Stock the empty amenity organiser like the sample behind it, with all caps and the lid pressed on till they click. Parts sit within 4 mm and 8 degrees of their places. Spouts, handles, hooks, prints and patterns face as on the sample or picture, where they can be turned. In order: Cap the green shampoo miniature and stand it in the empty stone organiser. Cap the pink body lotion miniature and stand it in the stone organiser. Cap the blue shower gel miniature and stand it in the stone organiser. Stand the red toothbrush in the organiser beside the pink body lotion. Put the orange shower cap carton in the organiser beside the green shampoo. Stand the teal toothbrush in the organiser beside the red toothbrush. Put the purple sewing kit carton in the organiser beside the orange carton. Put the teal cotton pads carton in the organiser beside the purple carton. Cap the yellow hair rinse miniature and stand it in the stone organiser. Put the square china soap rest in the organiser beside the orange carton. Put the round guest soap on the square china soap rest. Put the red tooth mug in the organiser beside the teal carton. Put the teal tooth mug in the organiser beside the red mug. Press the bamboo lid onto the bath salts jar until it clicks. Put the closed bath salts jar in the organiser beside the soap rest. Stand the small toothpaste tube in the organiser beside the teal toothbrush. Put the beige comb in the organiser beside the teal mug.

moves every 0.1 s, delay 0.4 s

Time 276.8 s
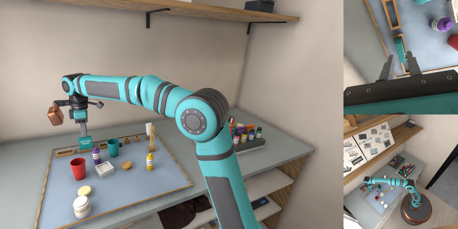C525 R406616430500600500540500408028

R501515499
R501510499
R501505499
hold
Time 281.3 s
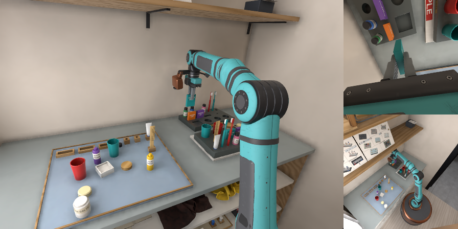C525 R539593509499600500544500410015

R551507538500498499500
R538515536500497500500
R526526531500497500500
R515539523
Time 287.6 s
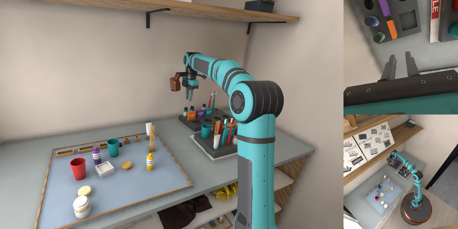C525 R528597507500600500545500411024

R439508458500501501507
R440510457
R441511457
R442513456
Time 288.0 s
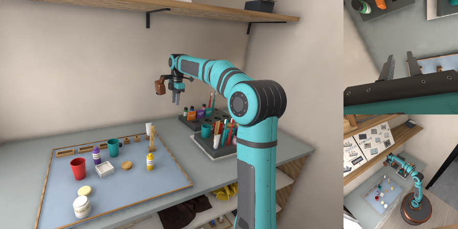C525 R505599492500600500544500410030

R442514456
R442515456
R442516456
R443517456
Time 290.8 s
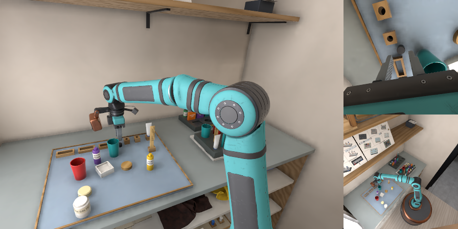C525 R441627442500600500543500409037

R501507499
R501516499
R501522499500499500500
R501524500
R501520500
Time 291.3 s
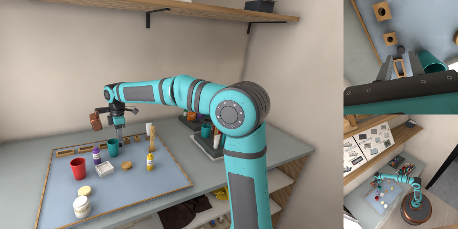C525 R442627442500600500543500409037

R501515500
R501510499
R501505499
hold
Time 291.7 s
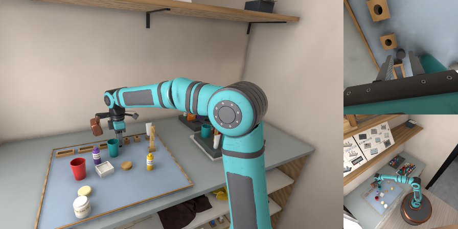C525 R442635442500600500543500410037

hold
R501498500500500500463
hold
hold
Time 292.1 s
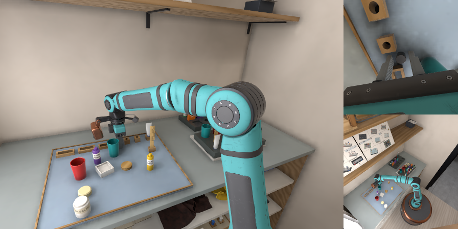C525 R442638442500600500543500410037

hold
R502497499
R502491499
R503482498
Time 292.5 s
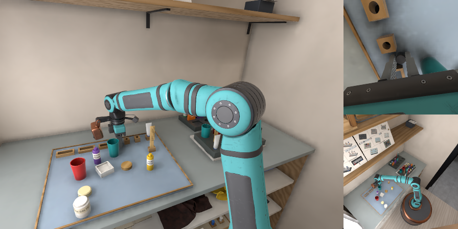C525 R442638442500600500543500410022

R511468493
R521457485
R534453474
R543456465
R549466458
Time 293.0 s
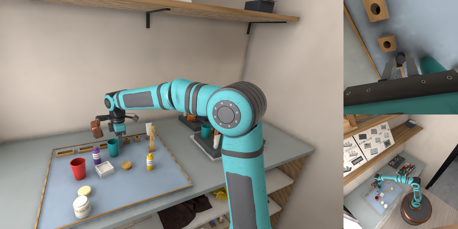C525 R442634441500600500543500410022

R552474453
R552480449
R552483448
R550487448
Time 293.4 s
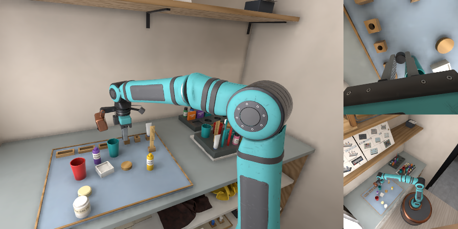C525 R454620432500600500543500410022

R548491452
R542497458
R534501467
R523506478
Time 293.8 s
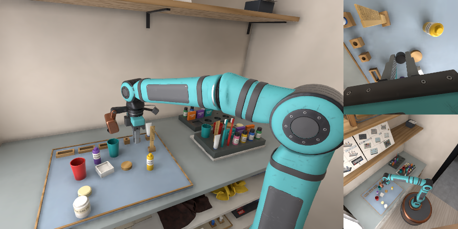C525 R471614416500600501543501410022

R513508488
R505507495
hold
hold
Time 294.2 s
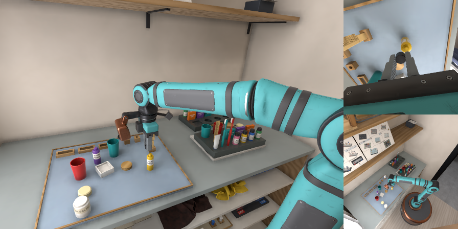C525 R483614404500600500543500410022

hold
R501503498
R500507498
R500510498
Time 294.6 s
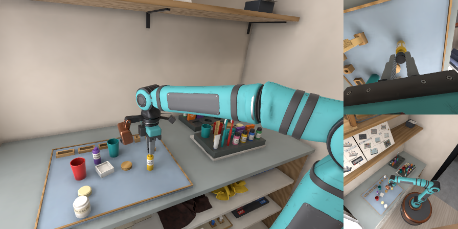C525 R484616403500600500543500410022

R500510499
R500510499
R501509499
R501509499
R501511499
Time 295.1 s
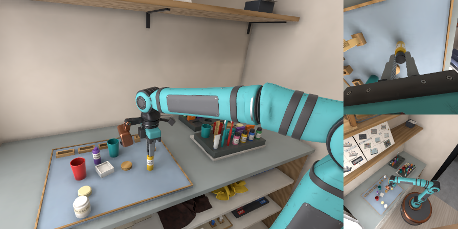C525 R484619403500600500543500410022

hold
hold
hold
R501503499
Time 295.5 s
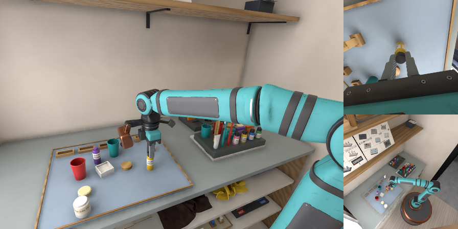C525 R484620403500600501543501410022

R501495500
R502480501
R504464505
R510451516500499501500
R516450530500497500500
R523459546500496500500
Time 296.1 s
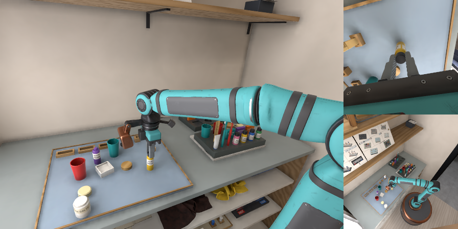C525 R484620403500600500543500410022

R528471556500495500500
R532482562500495500500
R534488565501494500500
R535491566501494499500
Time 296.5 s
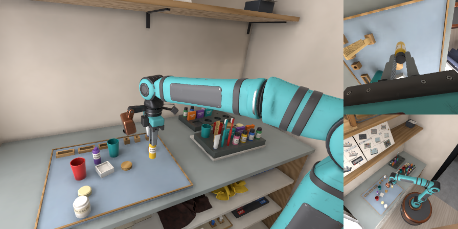C525 R488605411500600500546500411022

R535491565501493499500
R536490565501493499500
R536490565501493499500
R537489564501493499500
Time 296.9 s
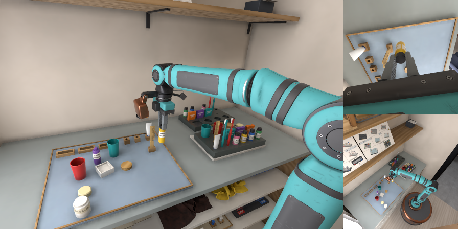C525 R498600432499600499551500414022

R536489564501493500500
R536489564501494500500
R536489564501494500500
R536491565500494499500
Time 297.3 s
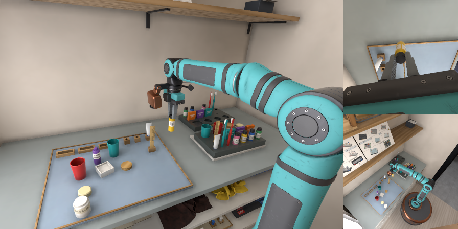C525 R508597453499600500557500418022

R535491565500494499500
R534492565500494499500
R534492565501495500500
R534493565501495500500
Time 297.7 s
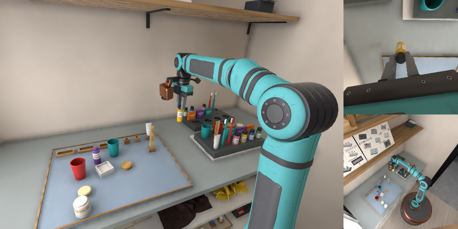C525 R518594471499600500562501422022

R535493565501495500500
R534494565501495499500
R534494564501495499500
R534496564501495499500
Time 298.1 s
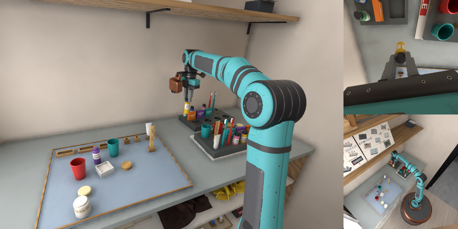C525 R530591496499600500568500427022

R535499563500495500500
R533509561500495500500
R531522556500495500500
R524537544501496500500
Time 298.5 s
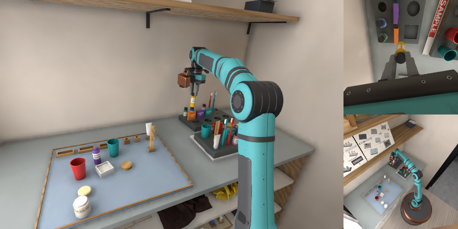C525 R541589517499600500572500431022

R517547531501497500500
R510548517
R505543509
R502532503
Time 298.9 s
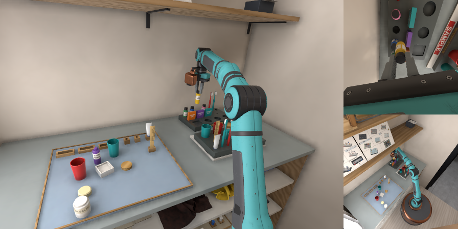C525 R551595537499600499576500435022

R500522500
hold
R500504498
R500500499
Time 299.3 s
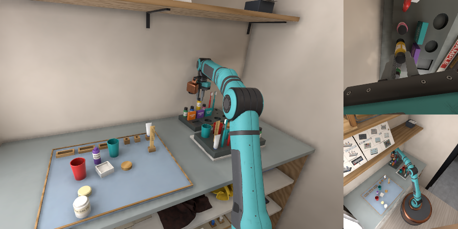C525 R553609542499600500577501436022

hold
hold
hold
hold
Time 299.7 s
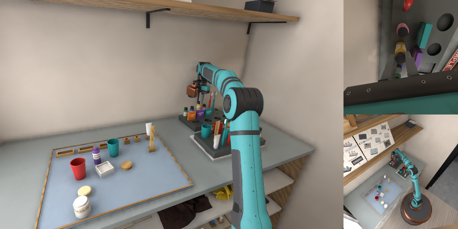C525 R553613542499600500577501436022

R499498498
R498498498
R497498498
R498498498
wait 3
R499500499
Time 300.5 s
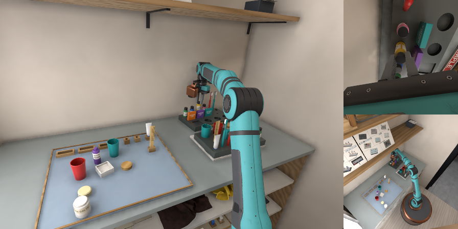C525 R553613542499600500577501436022

R499502499500499499500
R499505498
R499506498
R500506498501500499500
R500505499
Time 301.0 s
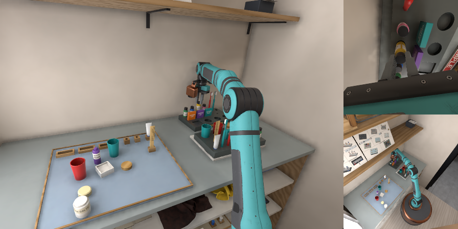C525 R553614541499600500577501436022

R500505499
R499506499500500500500
R499506499
R499505499
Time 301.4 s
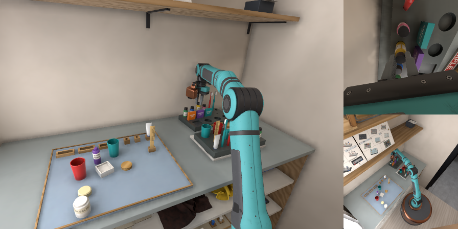C525 R553616541500600500577500436022

R500505499
R500504498
R500504498
hold
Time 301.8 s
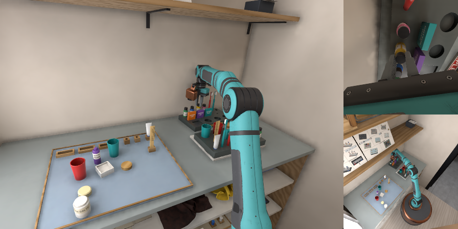C525 R553618541500600500577500436022

hold
hold
hold
R499500499500500500510
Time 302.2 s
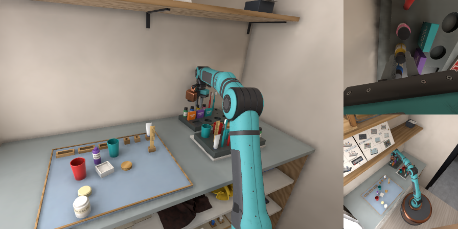C525 R553620541500600501577500436022

R499500499500500500509
hold
R500498499
hold
R500493499
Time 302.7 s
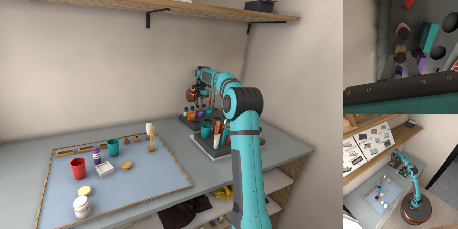C525 R553621541500600500577500436031

R500487499
R496478495500501500500
R490470488500504500500
R479469476500508500500
R468472463500512501500
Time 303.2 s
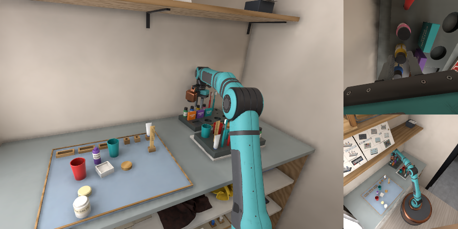C525 R553620541500600500577500436031

R458480453499516501500
R453485447499518501509
R451491445499519501500
R451494444499519501500
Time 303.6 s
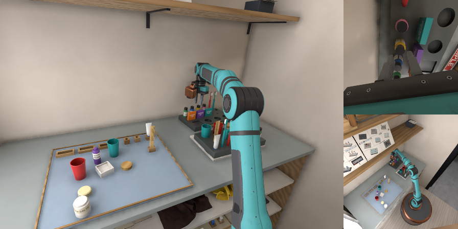C525 R550613539500600500575500434031

R451496443499519502500
R451496443499519502510
R452497443499520502500
R452498443499520502500
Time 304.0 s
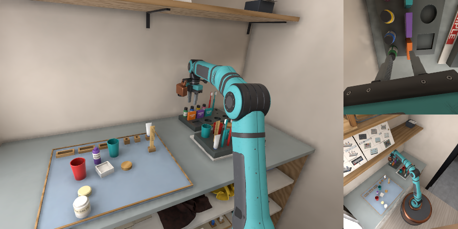C525 R535608521499600500559500419040

R452499443499521502500
R453500442500521502509
R453501442500522502500
R454501442500522503500
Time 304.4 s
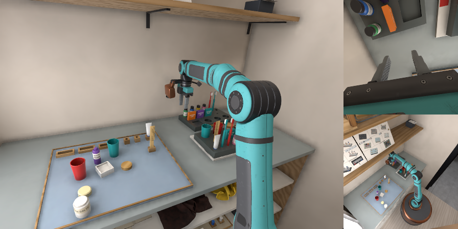C525 R521607505498600499543500409050

R454502443500521503500
R454502443500521503509
R454503443500521503500
R454504442500521503500
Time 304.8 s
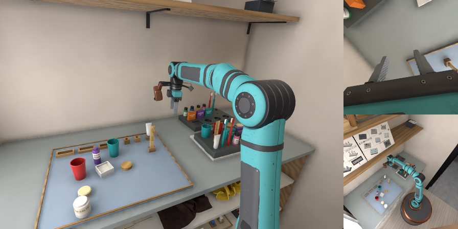C525 R504607484496600500517500401059

R454504442500521503500
R454505443500521503500
R454505443500521502500
R455507443500520502503
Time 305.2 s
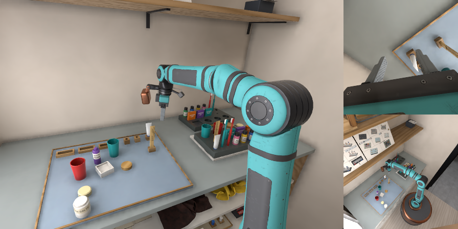C525 R491608467494600501496501400068

R456507443500519502500
R456508443500518503500
R457509443500518503500
R457509442501517502500
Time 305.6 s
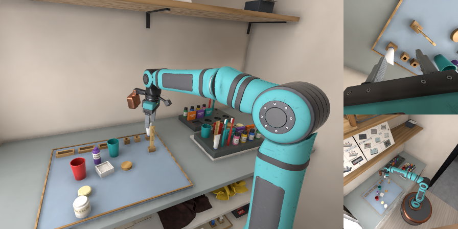C525 R475611446492600504469501405068

R458510442501516502500
R458511442501516501500
R459512443500515502500
R462513446500514501500
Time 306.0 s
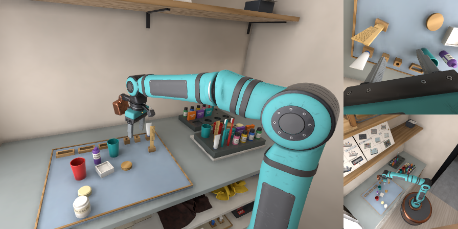C525 R461614428490599506450500413071

R467513453500512502500
R473513461500510501500
R481512472500507501500
R489512483
